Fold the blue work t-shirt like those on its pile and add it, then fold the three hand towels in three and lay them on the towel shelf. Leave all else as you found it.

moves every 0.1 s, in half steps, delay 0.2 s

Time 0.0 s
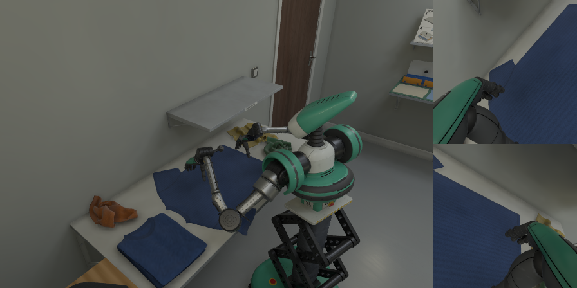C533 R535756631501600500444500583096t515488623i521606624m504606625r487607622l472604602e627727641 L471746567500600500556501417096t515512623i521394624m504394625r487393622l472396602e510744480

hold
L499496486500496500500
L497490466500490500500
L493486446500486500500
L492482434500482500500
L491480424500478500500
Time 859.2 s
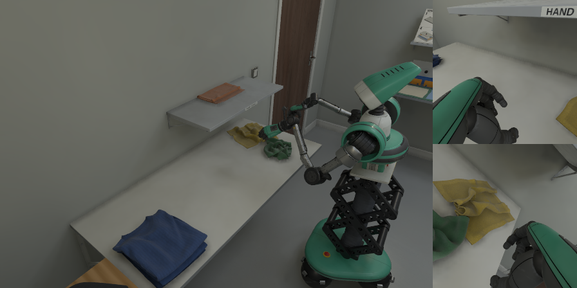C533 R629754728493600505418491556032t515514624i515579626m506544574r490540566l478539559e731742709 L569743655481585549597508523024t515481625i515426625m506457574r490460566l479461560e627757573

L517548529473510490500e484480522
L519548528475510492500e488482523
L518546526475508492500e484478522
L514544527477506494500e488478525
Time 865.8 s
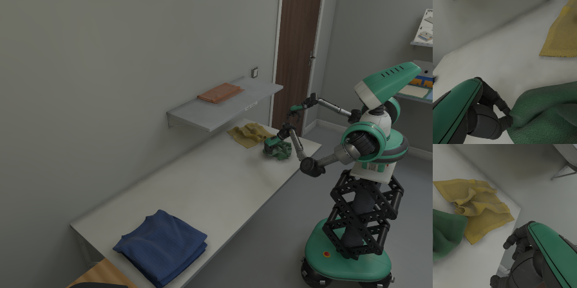C533 R629754728493600505418491556032t515514624i515579626m506544574r490540566l478539559e731742709 L579779665492600500600508497000t514459624i517444626m506455563r490457556l478458551e623751580

L490490477501504506500
L492494481498504504500
L495496490
hold
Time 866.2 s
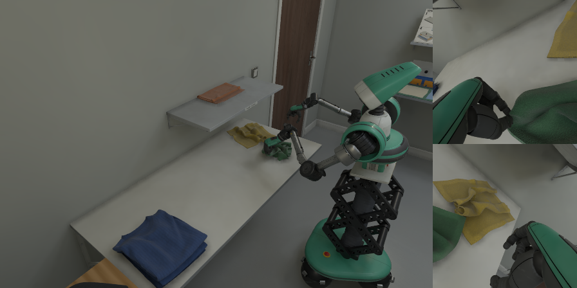C533 R629754728493600505418491556032t515514624i515579626m506544574r490540566l478539559e731742709 L577777661487599501599513493000t514459624i517444626m506455563r490457556l478458551e622752576

L500498500
hold
hold
hold
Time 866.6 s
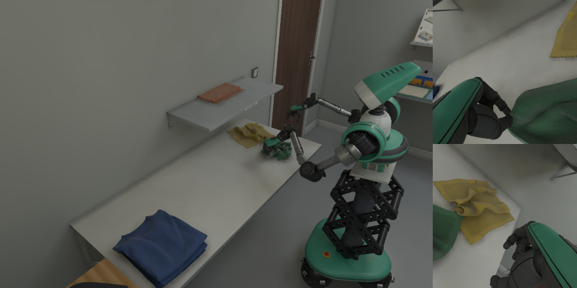C533 R629754728493600505418491556032t515514624i515579626m506544574r490540566l478539559e731742709 L576776660486599501599514492000t514459624i517444626m506455563r490457556l478458551e621752574

hold
R494502497500498500500t500502500i500499500 L500500496
R485506491500494498500 L499500492500502502500
R477510488500490498500t501510499i501491499m500500499r500500499l500500499 L499500488
R473512486500490498500t500502500i500498500m500499500r500500501l501500500 L499500484
R470514483498488498500t500505500i500495500m500500499r499500500 L498498482502502500500
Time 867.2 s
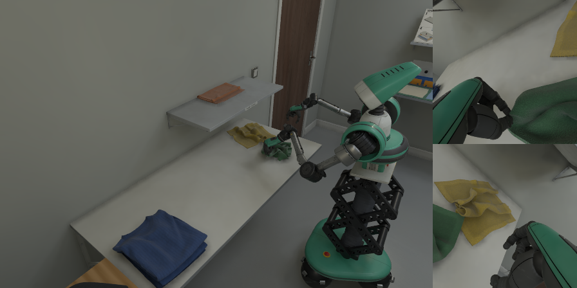C533 R627755727493600505417492555031t515515624i515579626m506544574r490540566l478539559e730742709 L576777659486599501599514491000t514459624i517444626m506455563r490457556l478458551e621752574

R468516481498486498500t501513498i501486498m500500498r500500498l500500498 L498498482
R464516481500486498500t500503500i500496500m500501500r500500499l499500500 L498498480500504502500
R462518481500484498500t500496500i500504500m500500501r500500501l500500501 L498500478
R460520479498484498500t499492501i499509501 L498500478
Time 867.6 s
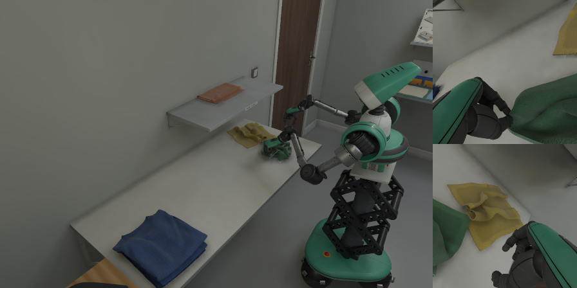C533 R621758724495600503412494547019t515523624i515570625m506543573r490540565l479539559e725743708 L576776656486599502598514490000t514459624i517444626m506455563r490457556l478458551e621753570

R460518477498484498500 L498498478500502500500
R458518478500484498500 L498498478500504502500e494496472
R458518478500484498500 L498498478500504502500
R460520477498484498500 L498500478
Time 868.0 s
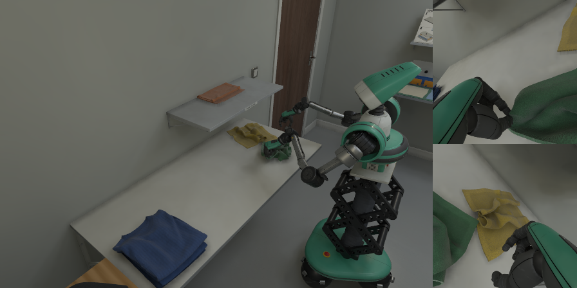C533 R613762720496600502407496537024t515520624i515574625m506543574r490540566l479539560e718743706 L575776651485599502598515488000t514459624i517444626m506455563r490457556l478458551e621754565

R462518479498484498500 L498498478500504500500
R464518481500484498500 L498500480
R466516481500486498500 L498498482
R470516483500488498500 L498500482500502502500
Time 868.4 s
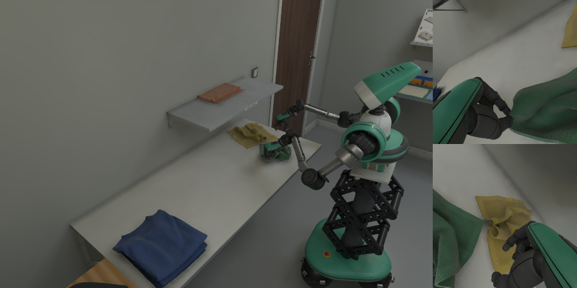C533 R605766715498600501404498526025t515519624i515574625m506543574r490540566l479539560e710743704 L575776647484599502598516486000t514459624i517444626m506455563r490457556l478458551e620753559

R473512486500490498500 L499498484
R477510486498490500500 L499498486500502500500
R481508490498492500500 L499498490500502500500
R490504495500496500500 L501500494
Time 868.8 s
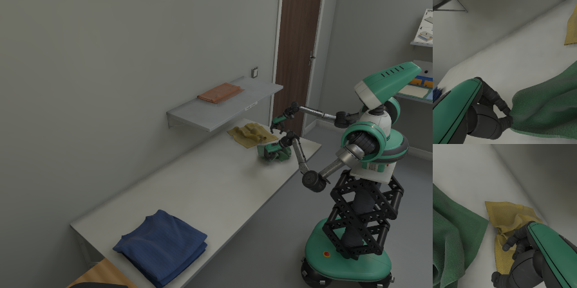C533 R597770711500600500401500516025t515519624i515574625m506543574r490540566l479539560e703742701 L574776643483598503597517484000t514459624i517444626m506455563r490457556l478458551e620753554

hold
hold
hold
hold
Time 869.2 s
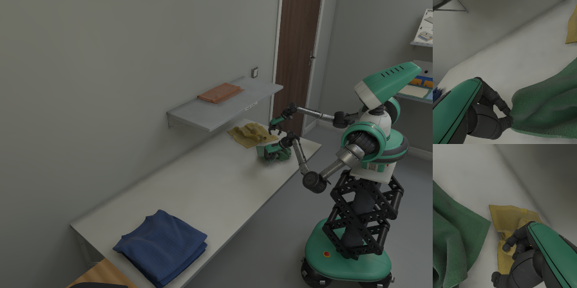C533 R595770710500600500401500514025t515519624i515574625m506543574r490540566l479539560e701741700 L574776642483598503597517483000t514459624i517444626m506455563r490457556l478458551e620753553

hold
R488500495500498500500t500498500i500502500
R471502491500496500500
R459504486500494500500
R453506486500494500500
R450510484500494500500
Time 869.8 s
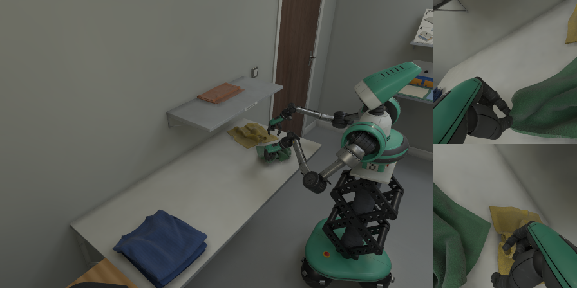C533 R593771709500600500401500512026t515518624i515576625m506543574r490540566l479539560e699741699 L574776642483598503597517483000t514459624i517444626m506455563r490457556l478458551e620753553

R448514483500492500500
R448518483500492500500
R448520483500492502500
R454524484500492502500
